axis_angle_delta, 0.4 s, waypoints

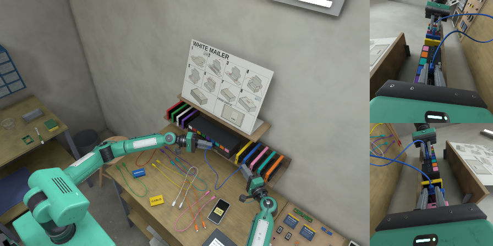R 783 -243 269, 45 89 0, 0 0 100, 19. L 785 -34 267, 48 -88 0, 2 0 -100, 16. Base. Camera 72 -541 1256, 52 50 -69, 69 -73 -1

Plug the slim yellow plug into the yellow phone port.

right position: -0.3 -0.1 0.0; rotation: 0.16 -0.05 -0.99 0.1
left position: -0.3 0.1 -0.1; rotation: -0.02 -0.68 0.73 0.1
base: 0.0 0.0 0.0
